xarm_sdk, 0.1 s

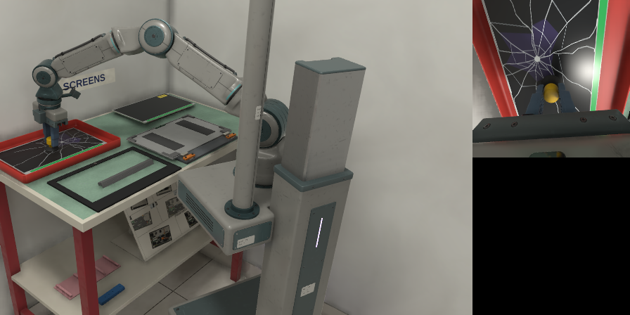R 523 492 38, 8 5 -100, -91 -40 -9, 24. Base. Camera -849 685 669, 75 -49 -45, -51 -86 8
arm.set_servo_cartesian([522.6, 491.8, 37.6, -174.9, 0.8, -66.3])
arm.set_gripper_position(183)
base.move(0.0, 0.0, 0.0)

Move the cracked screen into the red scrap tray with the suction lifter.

arm.set_servo_cartesian([516.7, 489.1, 40.1, -164.6, 0.9, -66.2])
arm.set_gripper_position(106)
